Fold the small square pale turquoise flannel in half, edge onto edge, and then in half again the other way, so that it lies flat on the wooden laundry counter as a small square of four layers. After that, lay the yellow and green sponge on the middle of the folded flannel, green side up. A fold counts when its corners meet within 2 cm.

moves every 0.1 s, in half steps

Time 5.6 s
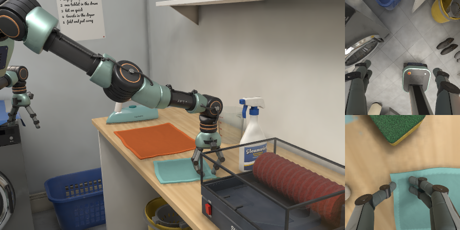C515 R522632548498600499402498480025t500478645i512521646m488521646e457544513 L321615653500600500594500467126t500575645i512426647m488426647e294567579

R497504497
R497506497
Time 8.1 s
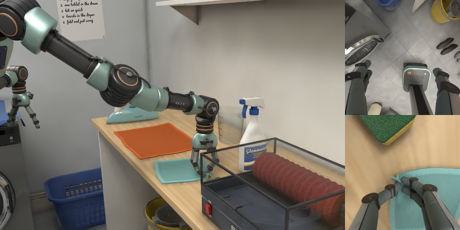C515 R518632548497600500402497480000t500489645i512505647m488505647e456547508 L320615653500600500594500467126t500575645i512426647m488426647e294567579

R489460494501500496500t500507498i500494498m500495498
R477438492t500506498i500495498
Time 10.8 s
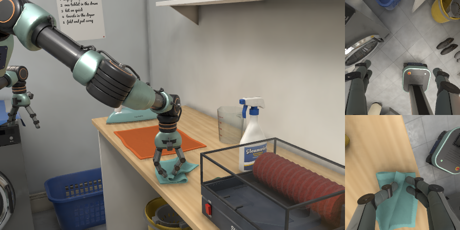C515 R488627540499600500401499486020t500480646i512517647m488517647e456538473 L320615653500600500594500467126t500575645i512426647m488426647e294567579

hold
hold
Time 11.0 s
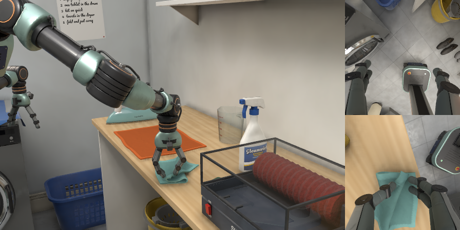C515 R488627540499600500401499486025t500478646i512520647m488520647e456538473 L320615653500600500594500467126t500575645i512426647m488426647e294567579

hold
R496488499
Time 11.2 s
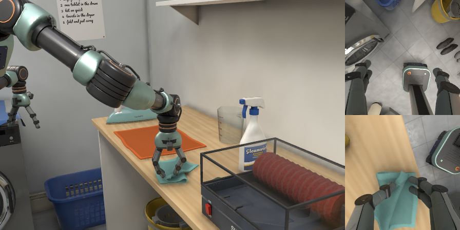C515 R488627540499600500401499486026t500478646i512521647m488521647e456538473 L320615653500600500594500467126t500575645i512426647m488426647e294567579

R492472499
R495460509500502500500
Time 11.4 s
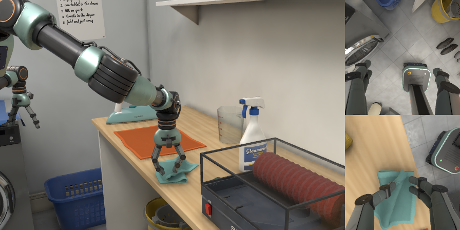C515 R488624540499600500401499486026t500478646i512521647m488521647e458535473 L321615653500600500594500467126t500575645i512426647m488426647e294567579

R504458525500508500500
R521470543500516500500
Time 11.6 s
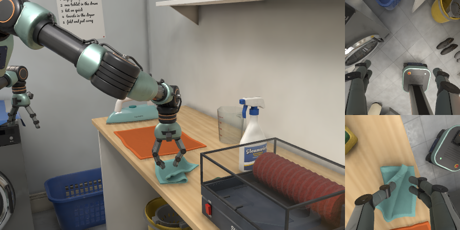C515 R489620543500600500401500490026t500478646i512521647m488521647e459534474 L320615653500600500594500467126t500575645i512426647m488426647e294567579

R539486563498522499500
R549498577500526500500
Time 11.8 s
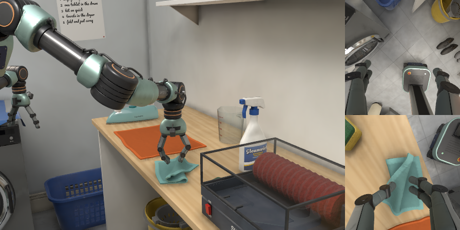C515 R494619551499600500400499499026t500478646i512521647m488521647e457541480 L320615653500600500594500467126t500575645i512426647m488426647e294567579

R549504581500526500500
R547506576499524497500
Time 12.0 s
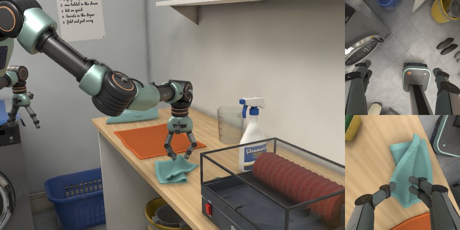C515 R500620560499600500400499509026t500478646i512521647m488521647e454549492 L321615653500600500594500467126t500575645i512426647m488426647e294567579

R542504568499520497500
R534502555501518498500
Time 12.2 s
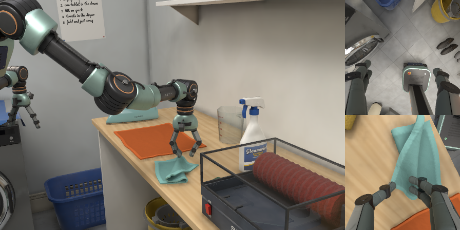C515 R504621567499600500401499516026t500478646i512521647m488521647e453551505 L321615653500600500594500467126t500575645i512426647m488426647e294567579

R526500539501514498500
R517498523501508498500
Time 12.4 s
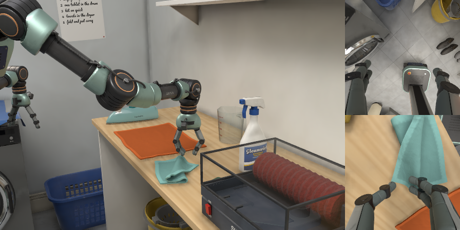C515 R507621571499600500402499520026t500478646i512521647m488521647e452550512 L320615653500600500594500467126t500575645i512426647m488426647e294567579

R507498511501504498500
hold
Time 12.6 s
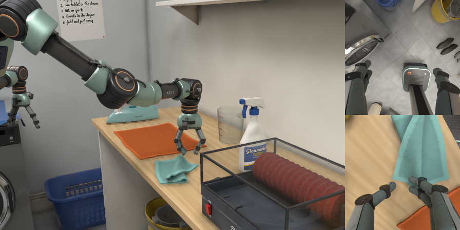C515 R507621571499600500402499521026t500478646i512521647m488521647e452550515 L320615653500600500594500467126t500575645i512426647m488426647e294567578

R496496499
R496496499
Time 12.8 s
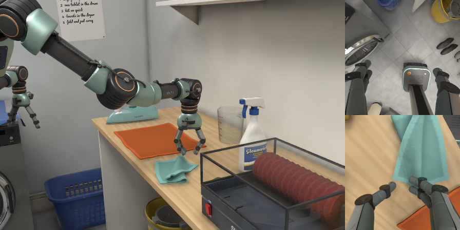C515 R507621572499600500402499521026t500478646i512521647m488521647e452550515 L320615653500600500594500467126t500575645i512426647m488426647e294567578

R497502497500506500500
R498514495500520500500
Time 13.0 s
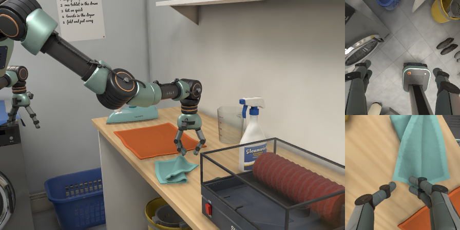C515 R507622571499600500403499525026t500478646i512521647m488521647e452550515 L320615653500600500594500467126t500575645i512426647m488426647e294567578

R498522495501530503500
R498524495501532503500
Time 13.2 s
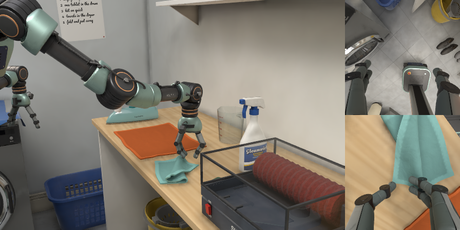C515 R507625571498600501407498536026t500478646i512521647m488521647e452550516 L320615653500600500594500467126t500575645i512426647m488426647e294567579

R498524495502530501500
R498528495500528500500
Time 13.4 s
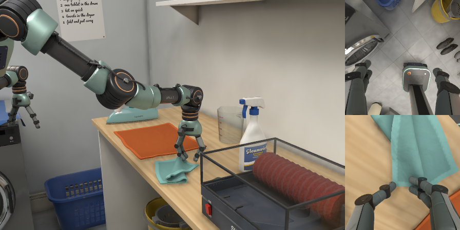C515 R507628570498600501412498547026t500478646i512521647m488521647e451550517 L321615653500600500594500467126t500575645i512426647m488426647e294567579

R496530494499520502500
R497532497
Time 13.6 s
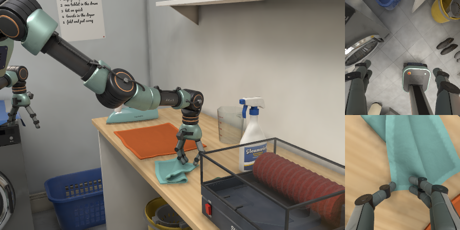C515 R507631570497600501415497552026t500478646i512521647m488521647e451550519 L321615653500600500594500467126t500575645i512426647m488426647e294567579

R497528497501502498500
R497518497
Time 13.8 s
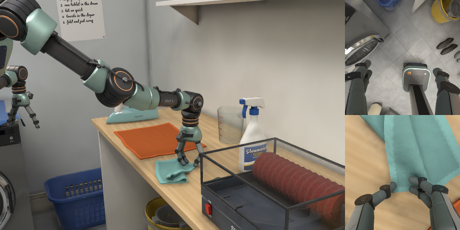C515 R507632570498600501415498552025t500479645i512521647m488521646e451550520 L320615653500600500594500467126t500575645i512426647m488426647e294567579

R497514497
R497508497
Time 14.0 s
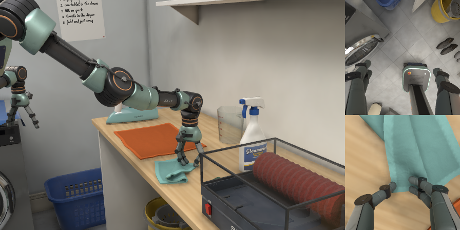C515 R507632570499600501415498552025t500478645i512521646m488521646e450550521 L320615653500600500594500467126t500575645i512426647m488426647e294567579

hold
R497508497t500499501
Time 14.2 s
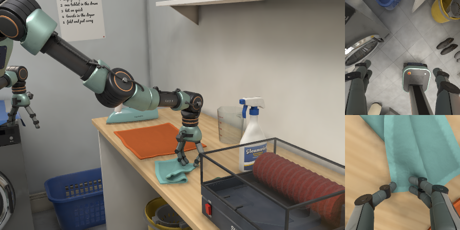C515 R507632570498600501415498552025t500479645i512521646m488521646e450550520 L320615653500600500594500467126t500575645i512426647m488426647e294567579

hold
Rt500498501
hold
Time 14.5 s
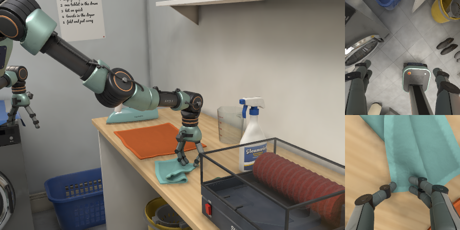C515 R507632570498600501415498552025t500479645i512521646m488521646e450550520 L320615653500600500594500467126t500575645i512426647m488426647e294567579

R494506498t500504500i500495500m500496500
R494506500501500503500
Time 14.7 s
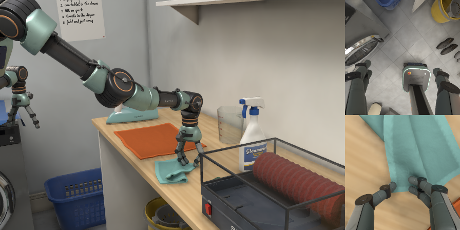C515 R507632570498600501415498552022t500480645i512519647m488519646e450551520 L320615653500600500594500467126t500575645i512426647m488426647e294567579

R492506499501500504500i500495500m500496500
R490506499t500504500i500495500m500496500
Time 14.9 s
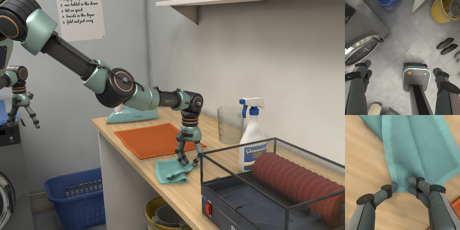C515 R507632571497600501415497552018t500482645i512516646m488517646e451550520 L320615653500600500594500467126t500575645i512426647m488426647e294567579

R489506500i500495500m500496500
R489506500t500503500i500495500m500496500
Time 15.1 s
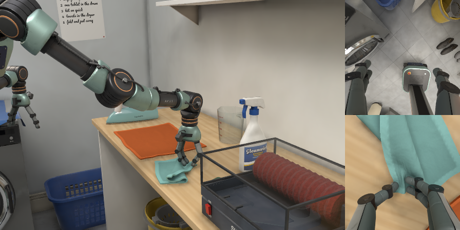C515 R506632571497600501415497552013t500484645i512513646m488514646e450551520 L320615653500600500594500467126t500575645i512426647m488426647e294567579

R489506500t500503501i500495501m500496501
R489506500t500503501i500496500m500497501
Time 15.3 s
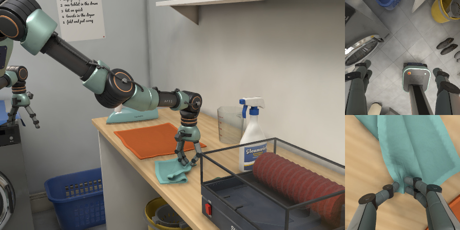C515 R506632571497600501415497552009t500485645i512510647m488512646e450551520 L320615653500600500594500467126t500575645i512426647m488426647e294567579

R489506500t500503501i500495500m500496501
R487506500t500505500i500495500m500495500
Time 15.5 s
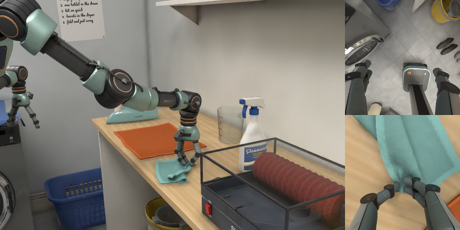C515 R505632572497600501415497552005t500487646i512508647m488509647e450551520 L320615653500600500594500467126t500575645i512426647m488426647e294567579

Rt500505500i500495500m500495500
Rt500505500i500495500m500495500
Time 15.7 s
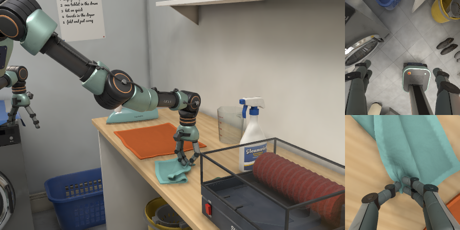C515 R505632572497600501415497552001t500488646i512506647m488507647e450551520 L320615653500600500594500467126t500575645i512426647m488426647e294567579

Rt500500499i500494500m500495500
Rt500500499m500494499
R494508498t500503499i500497499m500498499
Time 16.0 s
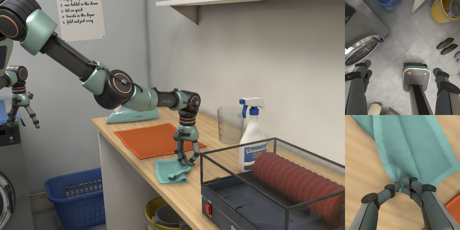C515 R504632572497600502415497552001t500487646i512504648m488505647e450552520 L320615653500600500594500467126t500575645i512426647m488426647e294567579

Rt500508498i500496497m500497498
Rt500512496i500494496m500495497
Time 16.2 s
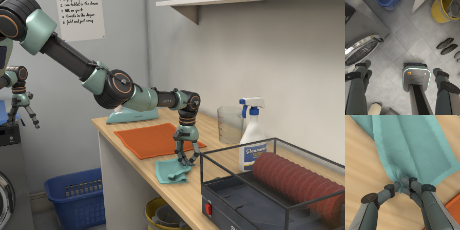C515 R504632572497600501415497552000t500487646i512504647m488505647e450551520 L320615653500600500594500467126t500575645i512426647m488426647e294567579

Rt500512496i500493496m500493497
hold
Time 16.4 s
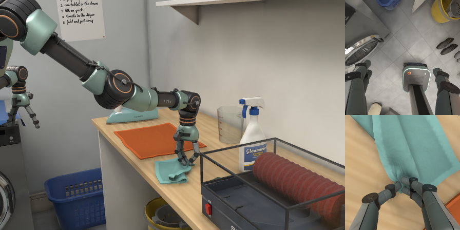C515 R505632572497600501415497552000t500489646i512504647m488505647e450551520 L320615653500600500594500467126t500575645i512426647m488426647e294567579

R492494497500500500500t500509496i500493497m500494497
R490474499497502497500t500508497i500494498m500495498
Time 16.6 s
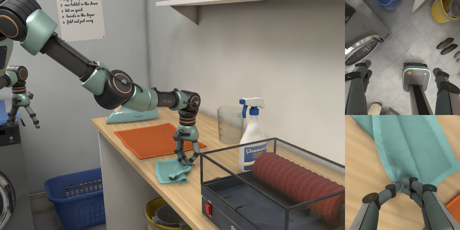C515 R504632572497600501415497553000t500489646i512505647m488504646e449552519 L320615653500600500594500467126t500575645i512426647m488426647e294567579

R485450501497504497500t500507497
R473430505499506497500
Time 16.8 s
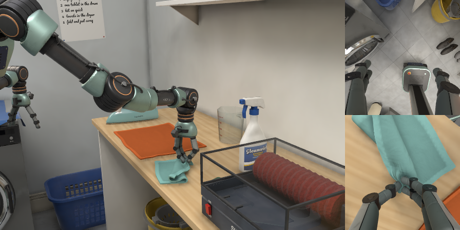C515 R503627572499600500416499554000t500489646i512504647m488504646e450553515 L321615653500600500594500467126t500575645i512426647m488426647e294567579

R454438511500510500500i500495498m500496499
R434462519500512500500t500506498
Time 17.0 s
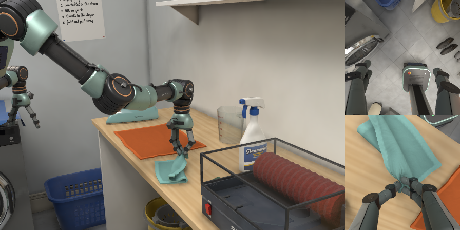C515 R499620574499600500418499557000t500489646i512504647m488504647e450554511 L321615653500600500594500467126t500575645i512426647m488426647e294567579

R427494521500512500500
R434528519500510500500m500497498
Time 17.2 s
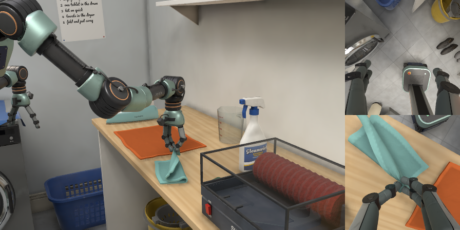C515 R491619576500600500420500560000t500489646i512504647m488504647e447556510 L320615653500600500594500467126t500575645i512426647m488426647e294567579

R450544516499508502500
R464540511
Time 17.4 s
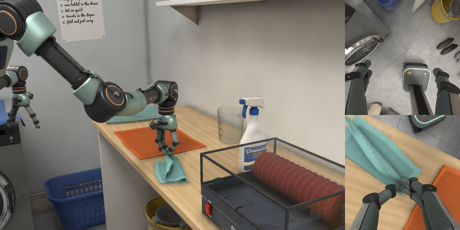C515 R485624578499600500422500563000t500489646i512504647m488505647e443559511 L320615653500600500594500467126t500575645i512426647m488426647e294567579

R479526505502502501500
hold
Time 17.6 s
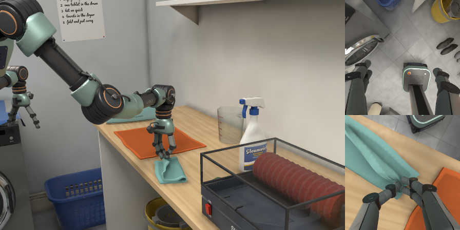C515 R483628579499600500423499564000t500489646i512504647m488505646e441561511 L320615653500600500594500467126t500575645i512426647m488426647e294567579

hold
hold
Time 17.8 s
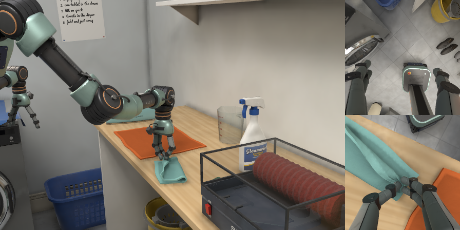C515 R483628579499600500423499564000t500489646i512504647m488505646e441561511 L320615653500600500594500467126t500575645i512426647m488426647e294567579

hold
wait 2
R501498504
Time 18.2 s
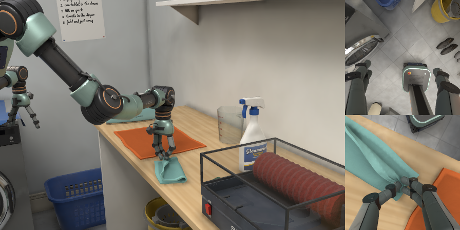C515 R483628579499600500423499564000t500489646i512504647m488505646e441561511 L320615653500600500594500467126t500575645i512426647m488426647e294567579

R503498510
R503498510
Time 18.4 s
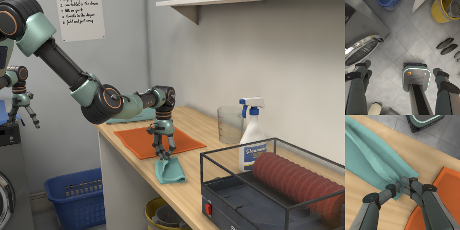C515 R483628580499600500423499564000t500489646i512504647m488505646e441561513 L320615653500600500594500467126t500575645i512426647m488426647e294567579

hold
hold
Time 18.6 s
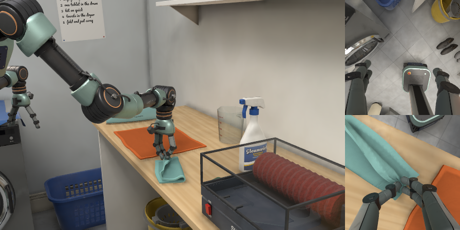C515 R484628580499600500423499564000t500489646i512504647m488505646e441560514 L320615653500600500594500467126t500575645i512426647m488426647e294567579

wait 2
Rt500504498i500497498m500498499
Rt500498499i500506499m500506500
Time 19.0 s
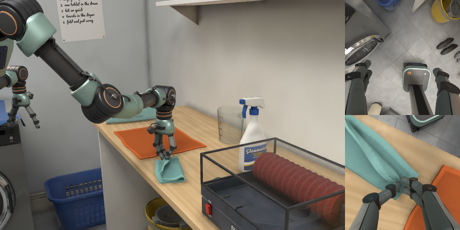C515 R484628580499600500423499564000t500489646i512505647m488505646e441560513 L320615653500600500594500467126t500575645i512426647m488426647e294567579

Rt500490500i500514500m500514501
Rt500488500i500517500m500516500
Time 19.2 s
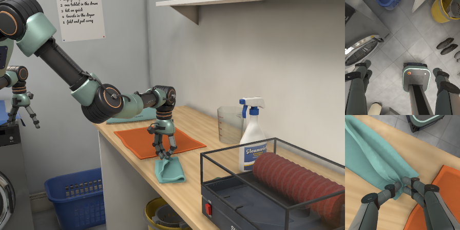C515 R484628580499600500423499564006t500486645i512509646m488510647e441560513 L320615653500600500594500467126t500575645i512426647m488426647e294567579

Rm500512500
hold
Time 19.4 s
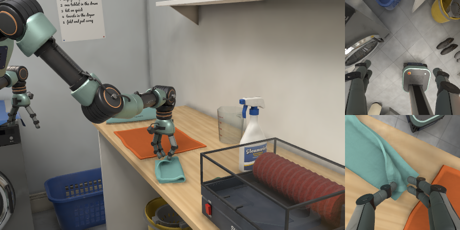C515 R484628580499600500423499564024t500479646i512520646m488519647e441560513 L320615653500600500594500467126t500575645i512426647m488426647e294567579

hold
hold
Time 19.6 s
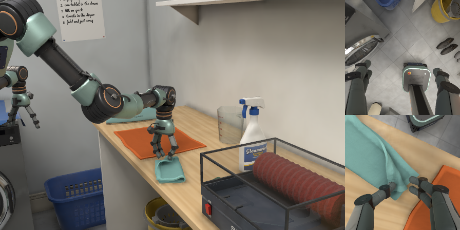C515 R484628580499600500423499564027t500477645i512522646m488521647e441560513 L320615653500600500594500467126t500575645i512426647m488426647e294567579

R496488499
R493470502
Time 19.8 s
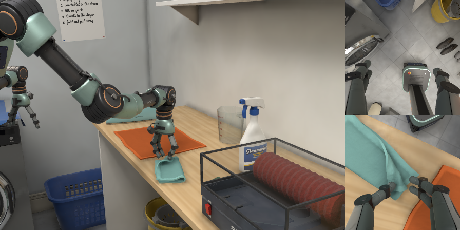C515 R484627580499600500423499564028t500477645i512522647m488522647e441560513 L320615653500600500594500467126t500575645i512426647m488426647e294567579

R494460494500504500500
R497458480498510499500
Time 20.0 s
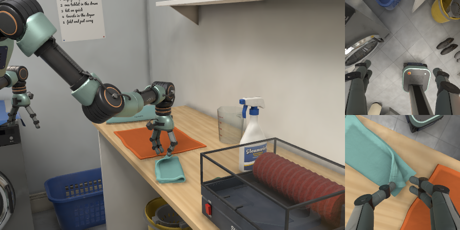C515 R483623580499600500424499564028t500477645i512522647m488522647e442560512 L320615653500600500594500467126t500575645i512426647m488426647e294567579

R499466468498516499500
R503480461500526500500
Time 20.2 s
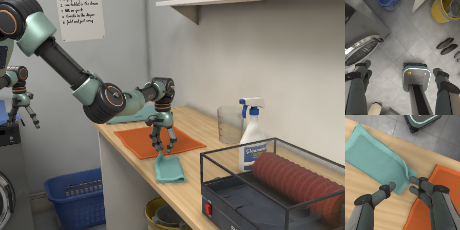C515 R483620577499600500427500569028t500477645i512522647m488522647e444559508 L320615653500600500594500467126t500575645i512426647m488426647e294567579

R507490451500532500500
R512494443500534500500
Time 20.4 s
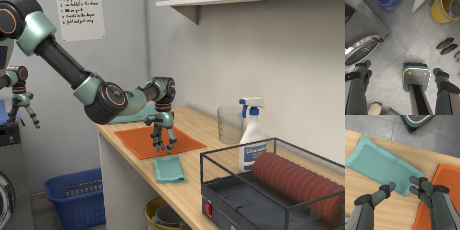C515 R484619572499600500436500577028t500477645i512522647m488522647e446557502 L320615653500600500594500467126t500575645i512426647m488426647e294567579

R513496439500534500500
R513498439500532500500
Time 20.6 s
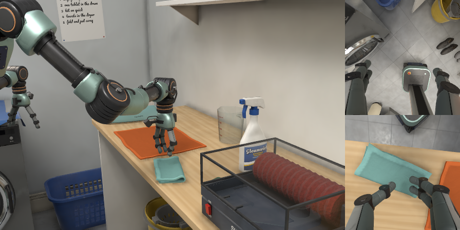C515 R486619566500600500446500584028t500477645i512522647m488522647e449555495 L320615653500600500594500467126t500575645i512426647m488426647e294567579

R512496436500534500500
R512496436500534500500
